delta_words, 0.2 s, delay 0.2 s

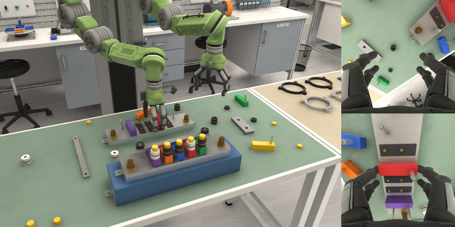R -63 629 980, -2 100 0, 37 1 -93, 75, tips 19 -45 147, 18 46 147, -18 54 146, -18 -54 147. L 161 515 1040, 0 100 1, -91 0 41, 93, tips 18 55 146, 18 -54 147, -18 -54 147, -18 54 147. Base. Camera 680, 0 52 85, 100 0 0

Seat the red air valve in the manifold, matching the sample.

R down 2 near 1 tipaway 0 open 1t500490500i500509500m500500500r500500500 L right 0 open 1t500500500i500500500m500500500r500501500 B500500500
